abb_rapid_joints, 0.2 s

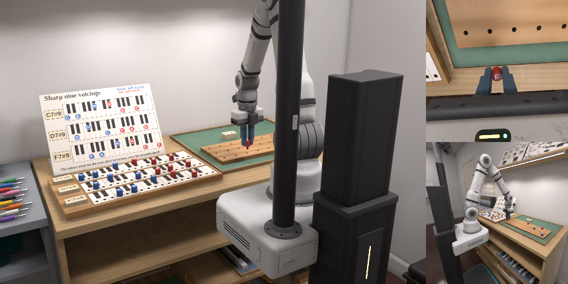R joints 12 15 131 0 35 -13, 427 -79 94, -1 0 -100, 2 -100 0, 17. Torso joints 495. Base. Camera -757 701 586, 83 -45 -33, -48 -88 -2
MoveAbsJ [12.0,14.6,131.2,-0.4,34.6,-12.5], vmax, fine, tool0;
g_MoveTo 17.3;
Set_torso [494.7];
Set_base [0.0,0.0,0.0];

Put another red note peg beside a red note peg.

MoveAbsJ [4.3,12.8,134.0,0.6,33.6,-5.9], vmax, fine, tool0;
g_MoveTo 0.3;
